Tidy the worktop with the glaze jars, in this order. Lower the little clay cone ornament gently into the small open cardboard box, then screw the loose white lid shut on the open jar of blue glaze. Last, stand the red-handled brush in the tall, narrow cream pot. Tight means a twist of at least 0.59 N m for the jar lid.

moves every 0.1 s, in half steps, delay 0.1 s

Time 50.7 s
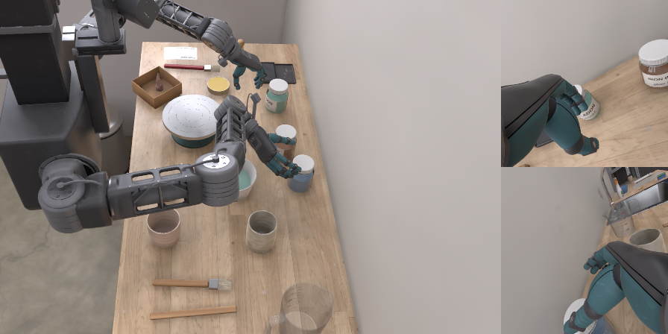C550 R547771486589546509512497401091t515494625i521600626m504600625r487600622e496720421 L513779572500600500405500469050t515485624i521421625m504421625r488420622e410732612

R485466397483476514500e496440371 L464520562502460499500
R484470396483476514500e484446374 L463518560500462500500
R484470396483474514500 L466518561501462502500
R484468396483474514500 L466520561501462502500
R485470395482476512500 L466520561500462500500
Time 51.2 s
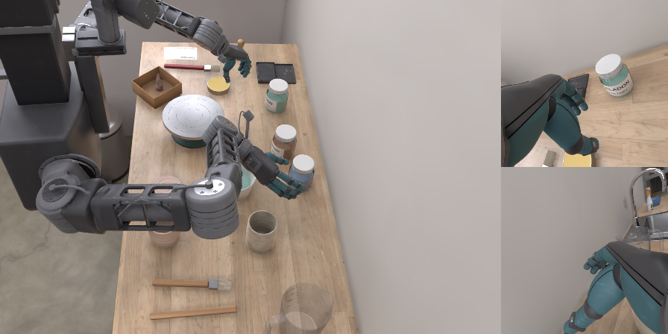C550 R543762458578559521536485408091t515494625i521600626m504600625r487600622e490705386 L503784589500600500422500437050t515485624i521421625m504421625r488420622e401732613

R485470395482476512500 L464520562500460500500
R485470397483476514500 L464518562501460502500
R484468396483476514500 L465520559501462502500
R485468395481476515500 L466520561500462500500
R484470396483476514500 L464520562500462500500
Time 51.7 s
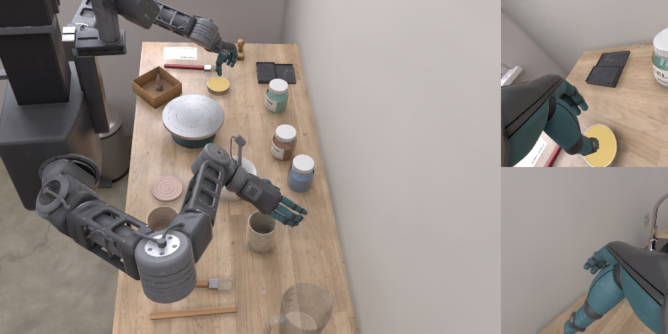C550 R538754430564572527558477422091t515494625i521600626m504600625r487600622e465705350 L494789605500600500450500413050t515485624i521421625m504421625r488420622e394732614

R485470397482474512500 L464518562500462500500
R484470396482474512500 L464518562501462502500
R484470396482476512500 L466518561501462502500
R487472401483478511500 L468518557500464500500
R489476411484480513500 L471516550502466499500
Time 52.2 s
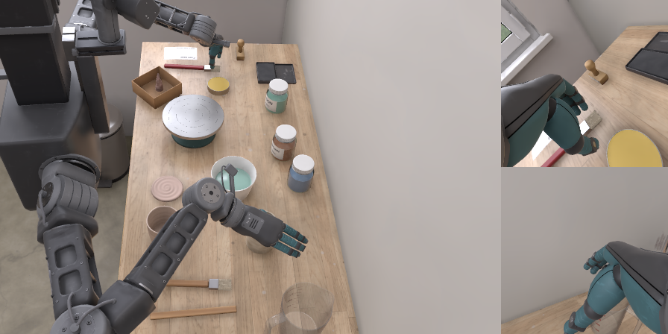C550 R533746403548583527577474442091t515494625i521600626m504600625r487600622e434730331 L484794622500600500484500401050t515485624i521421625m504421625r488420622e391731614

R492480433487484509500 L476512540502474499500
R495486456492488506500 L486508526500484500500
R496494476 L493504514501492502500
hold
L500500500500500500500
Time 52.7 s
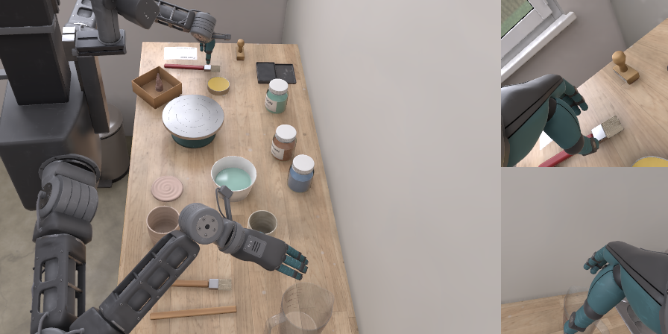C550 R531743390540588526584475453091t515494625i521600626m504600625r487600622e427737330 L479797630500600500501500400050t515485624i521421625m504421625r488420622e390732614

hold
L500504500
L502522496
L504542495
L504552495
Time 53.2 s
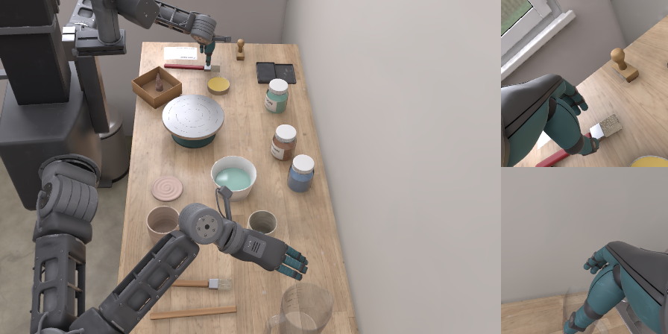C550 R531743390540588526584475452091t515494625i521600626m504600625r487600622e427737330 L480802629500600500501500400050t515485624i521421625m504421625r488420622e392732614

L501548497500498500500
L501536497
L500524500
hold
hold
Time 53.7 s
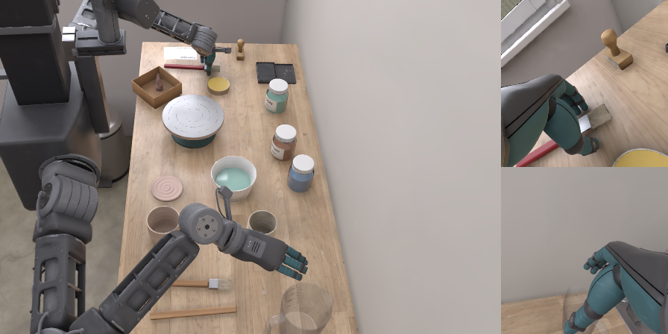C550 R531743390540588526584475452091t515494625i521600626m504600625r487600622e427737330 L480810629500600500502500400050t515486624i521421625m504421625r488420622e394734613

L500502500
hold
Lt500494500i500506500m500506500r500506500
Lt500488500i500512500m500512500r500512500
Lt500488500m500512500r500512500
Lt500489500i500512500m500512500r500513500
Lt500490500i500510500r500506500
